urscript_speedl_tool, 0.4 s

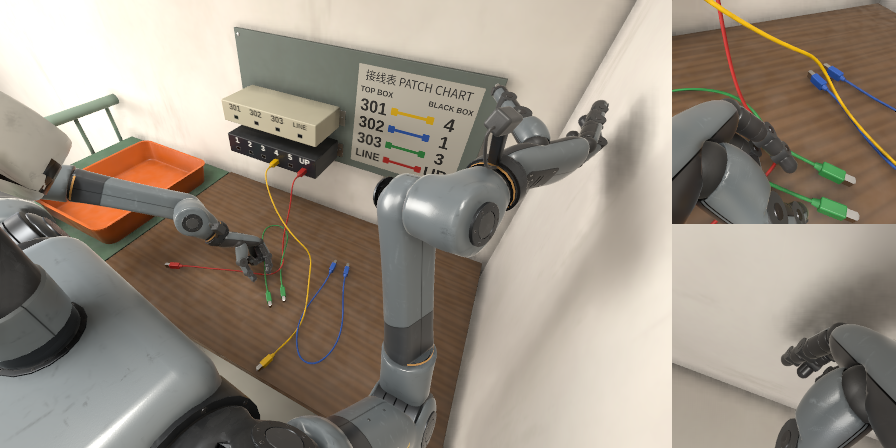R 274 152 398, 23 -26 94, 97 12 -20, 96, tips 17 -13 122, 29 106 123, 6 107 125, -18 107 121. L -170 676 533, 36 79 -50, -59 -23 -77, 14, tips 17 -25 123, 25 -68 125, 6 -44 75, -13 -40 66. Base. Camera 733, 3 68 73, 100 -5 0

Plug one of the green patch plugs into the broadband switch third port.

speedl(in_tool([0.000, 0.000, 0.000, 0.00, 0.00, 0.00]), a=5) # right
rq_move(0) # right
set_thumb([0.000, 0.000, 0.000]) # right
set_index([0.000, 0.000, 0.000]) # right
set_middle([0.000, 0.000, 0.000]) # right
set_ring([0.000, 0.000, 0.000]) # right
speedl(in_tool([0.029, 0.014, 0.096, -0.21, -0.07, 0.27]), a=5) # left
rq_move(216) # left
set_thumb([0.000, 0.000, 0.000]) # left
set_index([0.000, 0.000, 0.000]) # left
set_middle([0.000, 0.000, 0.000]) # left
set_ring([0.000, 0.000, 0.000]) # left
set_base([0.000, 0.000, 0.000])
